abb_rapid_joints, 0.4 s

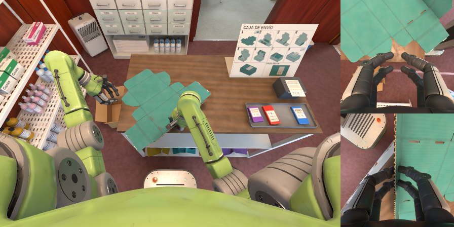R joints -25 -37 64 83 47 -124 26, 389 -36 52, 12 13 -98, 72 67 17, 0, tips 18 -5 146, 18 7 146, -18 6 145, -18 -7 146. L joints 26 -7 81 30 88 -150 45, 494 287 134, 0 -44 -90, -100 -1 0, 16, tips 18 16 146, 18 -16 147, -18 -16 147, -18 16 147. Torso joints 734. Base. Head 0 63. Camera 95 1 741, 45 0 -89, 0 -100 0
T_ROB_R: MoveAbsJ [-25.1,-37.5,64.3,82.5,47.0,-124.2,26.2], vmax, fine, tool0;
T_ROB_R: g_MoveTo 0.0;
T_ROB_R: Set_thumb [18.5,-5.4,145.5];
T_ROB_R: Set_index [18.4,7.4,145.6];
T_ROB_R: Set_middle [-18.4,6.0,145.4];
T_ROB_R: Set_ring [-18.4,-6.8,145.8];
T_ROB_L: MoveAbsJ [25.8,-6.5,80.6,30.0,87.6,-150.2,45.4], vmax, fine, tool0;
T_ROB_L: g_MoveTo 15.8;
T_ROB_L: Set_thumb [18.2,16.1,146.2];
T_ROB_L: Set_index [18.4,-15.7,146.6];
T_ROB_L: Set_middle [-18.4,-16.5,146.9];
T_ROB_L: Set_ring [-18.4,16.4,146.5];
Set_torso [734.0];
Set_base [0.0,0.0,0.0];
Set_head [0.0,62.9];

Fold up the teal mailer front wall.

T_ROB_R: MoveAbsJ [-17.1,-31.4,62.0,79.9,54.6,-130.4,4.8], vmax, fine, tool0;
T_ROB_R: Set_thumb [18.4,15.0,133.3];
T_ROB_R: Set_index [18.4,-21.4,128.0];
T_ROB_R: Set_middle [-18.4,-23.1,126.7];
T_ROB_R: Set_ring [-18.4,22.7,126.8];
T_ROB_L: MoveAbsJ [25.8,-6.6,82.0,28.5,87.3,-149.8,45.0], vmax, fine, tool0;
T_ROB_L: g_MoveTo 16.1;
T_ROB_L: Set_thumb [18.2,16.6,146.7];
T_ROB_L: Set_index [18.4,-15.6,146.6];
T_ROB_L: Set_middle [-18.4,-16.3,146.9];
T_ROB_L: Set_ring [-18.4,16.7,146.9];
Set_torso [731.1];
Set_base [-0.2,0.0,0.0];
